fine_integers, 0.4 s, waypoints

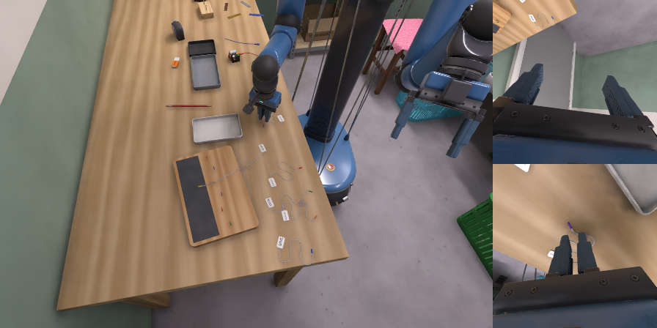R 381 -151 36, -12 0 -99, 3 -100 0, 14. L 532 257 324, 66 5 -75, 0 100 6, 94. Camera 976 100 739, -47 -25 -85, -48 88 0
38058,-15093,3619,31338,447,-1930,1356,53222,25687,32358,265,24187,730,9400

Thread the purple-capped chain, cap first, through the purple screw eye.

37861,-14832,1302,31320,428,-2449,1356,53338,25696,32298,263,24193,724,9400
